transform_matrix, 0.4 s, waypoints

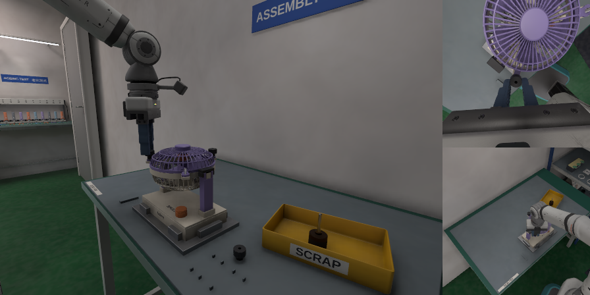R 440 -163 169, 0 0 -100, -83 -56 0, 20. Base. Camera 98 -593 275, 83 53 -19, 54 -84 1
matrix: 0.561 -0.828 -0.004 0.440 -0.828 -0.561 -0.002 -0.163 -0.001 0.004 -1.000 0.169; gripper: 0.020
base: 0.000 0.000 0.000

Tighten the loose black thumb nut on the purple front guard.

matrix: -0.391 -0.920 -0.010 0.445 -0.920 0.391 -0.002 -0.162 0.005 0.009 -1.000 0.169; gripper: 0.010
